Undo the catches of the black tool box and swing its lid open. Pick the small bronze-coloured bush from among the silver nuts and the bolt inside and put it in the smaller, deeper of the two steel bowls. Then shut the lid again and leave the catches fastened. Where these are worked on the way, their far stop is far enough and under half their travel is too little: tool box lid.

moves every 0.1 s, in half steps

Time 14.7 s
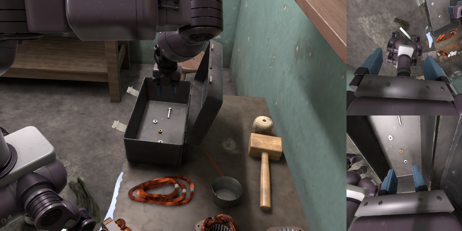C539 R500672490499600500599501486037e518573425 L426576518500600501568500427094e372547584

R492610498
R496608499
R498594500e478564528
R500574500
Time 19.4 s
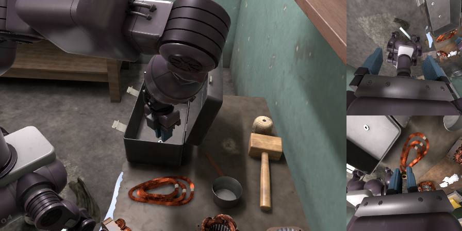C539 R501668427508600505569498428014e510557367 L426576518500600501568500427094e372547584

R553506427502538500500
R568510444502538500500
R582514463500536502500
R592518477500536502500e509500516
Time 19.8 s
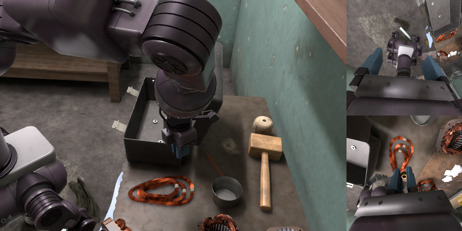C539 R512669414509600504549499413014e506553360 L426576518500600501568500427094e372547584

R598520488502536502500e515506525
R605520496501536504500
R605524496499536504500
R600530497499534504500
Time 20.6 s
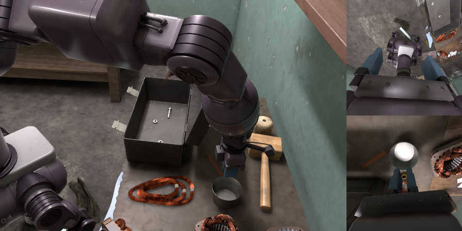C539 R550689412504600501505500400014e515569377 L426576518500600501568500427094e372548584

R498538498
R498514500
hold
hold
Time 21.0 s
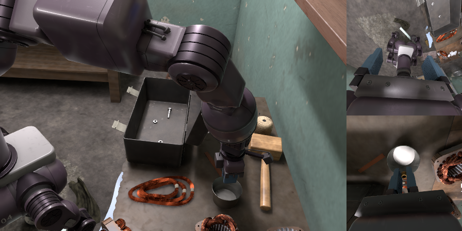C539 R550694411505600501505500400014e515573379 L426576518500600501568500427094e372547584

R504526503
R507552505
R505570505
R504572503
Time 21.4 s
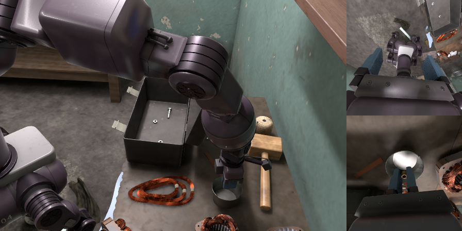C539 R551703412505600501505500400014e515581383 L426576518500600501568500427094e372548584

R500562500
R500552500
R502542500
R500534500500500500516
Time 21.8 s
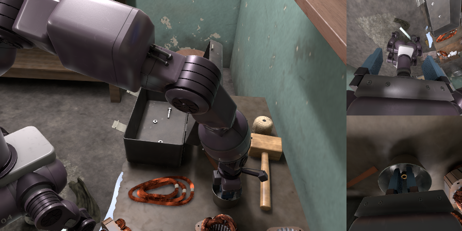C539 R551715412505600501505500400014e514593387 L426576518500600501568500427094e372547584

R500518500
hold
R500500500
hold
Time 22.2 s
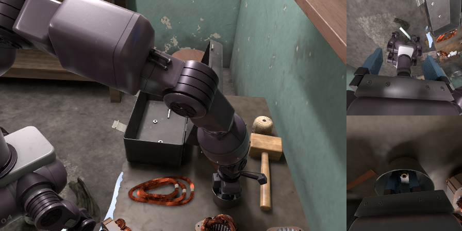C539 R551717412505600501505501400028e513595387 L426576518500600501568500427094e372547584

hold
hold
hold
R500464500
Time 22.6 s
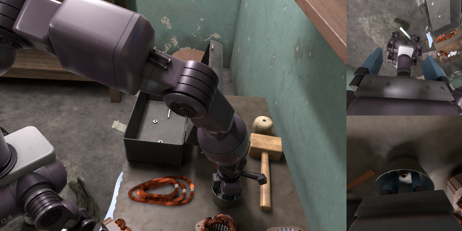C539 R551717412505600501506501400030e513595387 L426576518500600501568500427094e372547584

R500426500
R504398501e511406474
R500394500500502500540e506406471
R500394500500502500540e499410463
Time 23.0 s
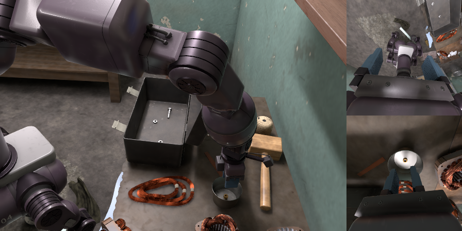C539 R552695412506600501505501400031e515577382 L426576518500600501568500427094e372547583

R498398500500500502540e492420458
R509396508502494500540e488432459
R519398516502488498531e486440467
R536410527502478498500
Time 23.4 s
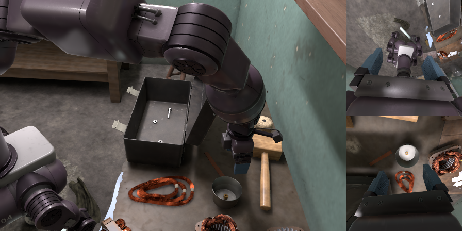C539 R555673414507600502511501401084e513561373 L426575518500600501568500427094e372547583

R549422540503470496500
R558428546503466494500
R560430546503464493500
R558432548505464493500
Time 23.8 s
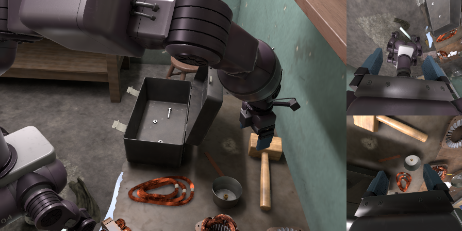C539 R567658424510599507537503407084e513557374 L426575518500600501568500427094e372547583

R553436551505464495500
R542438555503464494500
R529440559503464494500
R510446563501464496500
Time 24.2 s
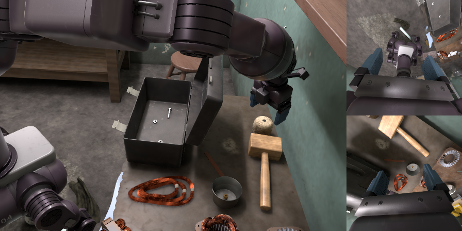C539 R575646435510599512558504418084e514556378 L426576518500600501568500427094e372547584

R495452568500464498500e508488530
R477458575500464500500e508486530
R465462579500464502500
R452470580497466504500
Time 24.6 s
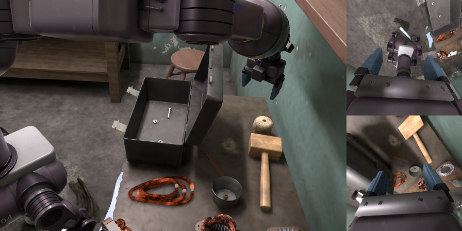C539 R571637451507599514578504437084e516554384 L426576518500600501568500427094e372547584

R446470581497466504500
R439470582497466504500
R439472582497466504500
R441474584497466504500e505490546
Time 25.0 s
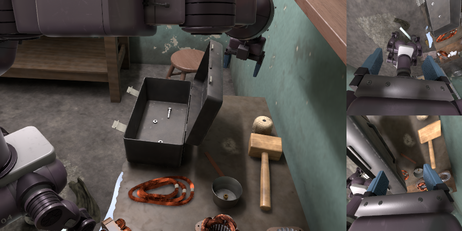C539 R557629471500599513592505462084e518553391 L426576518500600501568500427094e372547584

R441474582497466504500e506490552
R441474582498466502500e506494556
R443484577497468504500e504500556
R459512555500476502500
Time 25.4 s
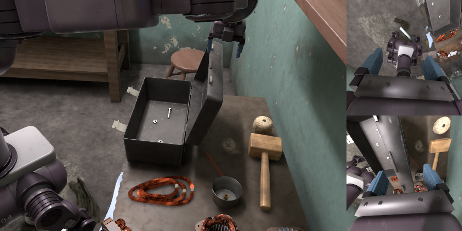C539 R545625488495599510599506485084e519552403 L426576518500600501568500427094e372547583

R476536528500488502500
R492532509500496502500
R500512502
hold
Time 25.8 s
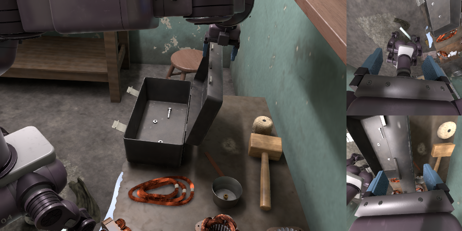C539 R543630490494599510599507489084e519554407 L426576519500600501568500427094e372547583

hold
R500502500
hold
hold
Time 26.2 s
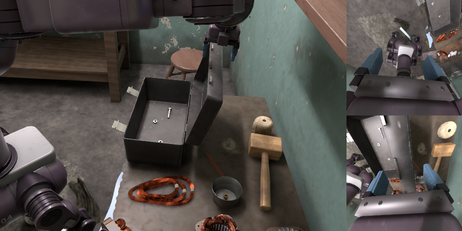C539 R543631490494599510599507489084e519554407 L426576518500600501568500427094e372547583

R500500500
hold
hold
hold
hold
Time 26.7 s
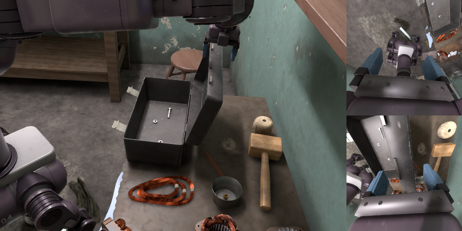C539 R543631490494599510599507489084e519555407 L426576518500600501568500427094e372547583

R500524500
R500550500
R500564500
R500558502498500498480
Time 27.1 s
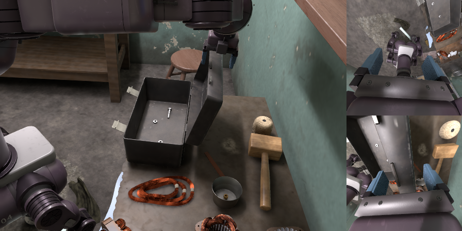C539 R543638490494599510599507489084e520559409 L426576518500600501568500427094e372547583

R491538502498500491500
R481514502497500485500
R460496505498500479500
R440488507495500475500e497466506
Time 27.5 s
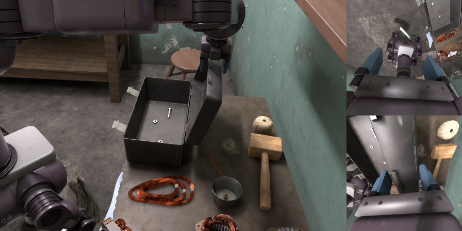C539 R539643491505600508599496488064e520559410 L426575518500600501568500427094e372547583

R419492507492500470500e497466518
R413498510492500468500
R411506509492500466500
R411512509492500466520
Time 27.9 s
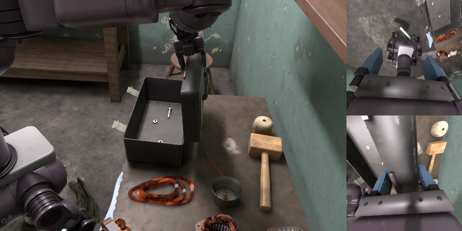C539 R524642492526596504596474489064e519553416 L426576518500600501568500427094e372547583

R413518510490502466500
R415520510490502466500
R417520508492502466500e479522598
R419522509492502466500
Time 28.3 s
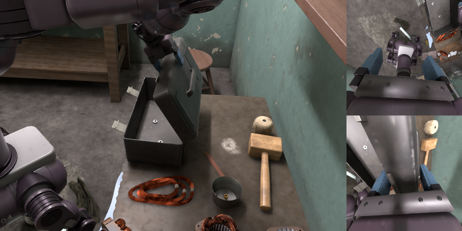C539 R503646494553585497584447490076e516558434 L426576518500600501568500427094e372547583

R421528509493502464500
R425534508493502464500
R431540507493504464500
R436550506492504466500e434558601
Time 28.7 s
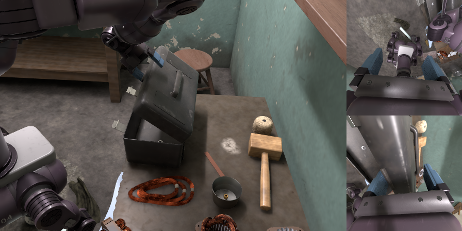C539 R489652496572569493569428492084e507569456 L426576518500600501568500427094e372547583

R446562506494502477500e432548589
R460566505496502487500e446550559
R473564503497502493500
R479560502497502495500
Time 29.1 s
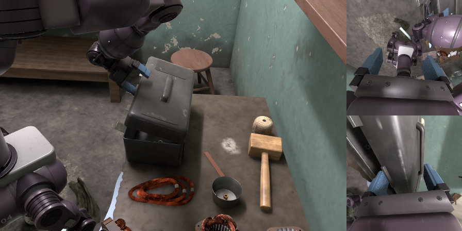C539 R478667497582556489556417494084e495581471 L426576518500600501568500427094e372547583

R485550501499502496500
R490540500499502496500
R496528499
R498520500
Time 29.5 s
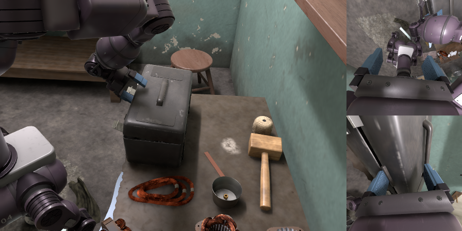C539 R475676498584553487553415494084e491589473 L426576518500600501568500427094e372547583

R500512500500500500500
R500506500
R500504500498500498500
R500504500
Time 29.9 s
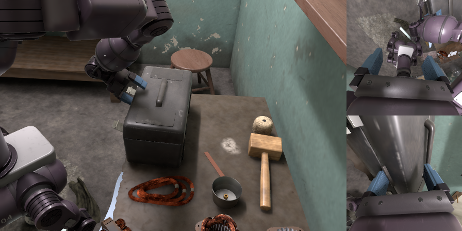C539 R475678498584553487553415494084e490591473 L426576518500600501568500427094e372547583

R500506500
R500504500
R500504500
R500506500
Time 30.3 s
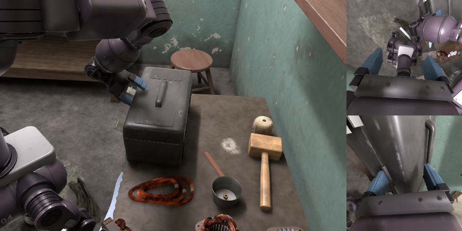C539 R475679498584552487552415494084e489592473 L426576518500600501568500427094e372547583

R498510500
R492512500
R477508504
R458500506
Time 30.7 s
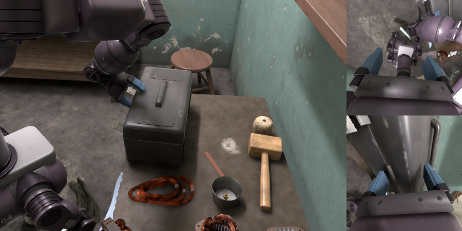C539 R473681498584552487552415494084e487594474 L426576518500600501568500427094e372547583

R433496508e457506534
R416500504500500500460e440504546
R422518483502498502460e452520527
R439538458503496507460
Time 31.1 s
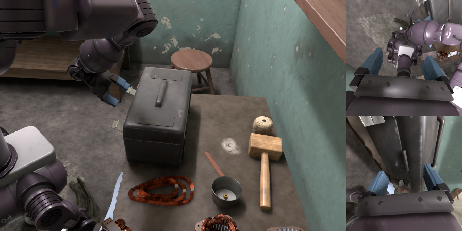C539 R459681499584553487552415494084e478597481 L426576518500600501568500427094e372547583

R455554438504496511460
R466558434506496511460
R474552442504496509460
R482540456503496507460
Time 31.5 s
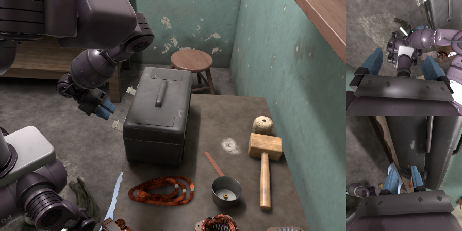C539 R449693485580559492559420493025e476607477 L426576518500600501568500427094e372547584

R490522476501498504500
hold
hold
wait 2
R500500500
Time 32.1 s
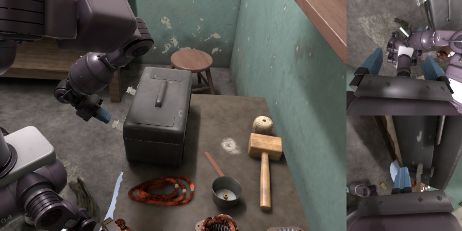C539 R448696482579561493561421493000e476609476 L426576518500600501568500427094e372547583

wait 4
R500498498
hold
hold
hold
R509506483
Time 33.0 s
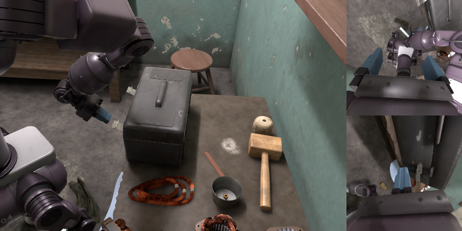C539 R448696481579561493561421493000e476609475 L426576518500600501568500427094e372547583

R521512467
R527514456
R525508456
R526484470
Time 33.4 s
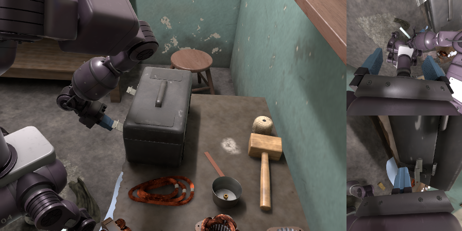C539 R453698473579561494561421493000e480610471 L426576518500600501568500427094e372547583

R527460489
R531450498
R531454496
R529466497
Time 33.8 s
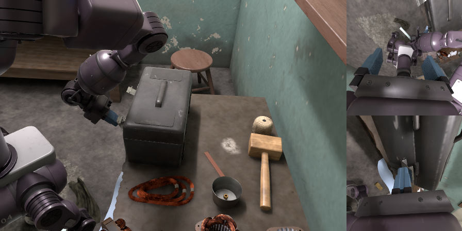C539 R459689471579561494561421493000e487602470 L426576518500600501568500427094e372547583

R520480502
R491492515
R465500536500502500500e470506527
R463508566496504499500
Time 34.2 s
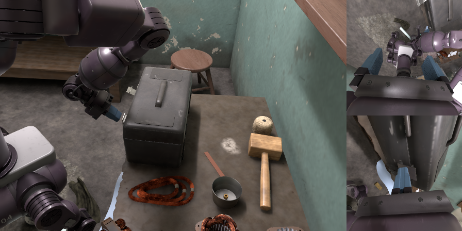C539 R458687475579561493561421493000e486600472 L426576518500600501568500427094e372547583

R478516592494508499500
R487522601494510501500
R486524603494510501500
R488522604492508498500
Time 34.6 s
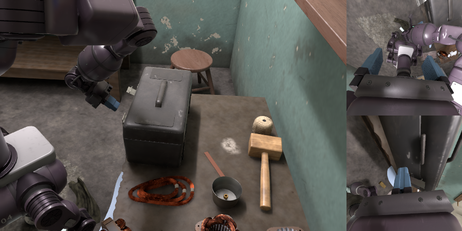C539 R454691496578560484560420493000e476602479 L426576518500600501568500427094e372547583

R490522604492508498500
R495524601494508501500
R504524596496506501500
R525524584
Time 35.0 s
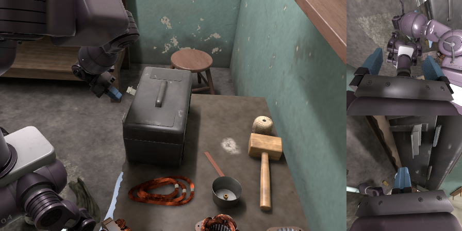C539 R453696517577559476559420494000e462608484 L426576518500600501568500427094e372547583

R542516567500500500500
R544490537
R535462511
R533450498
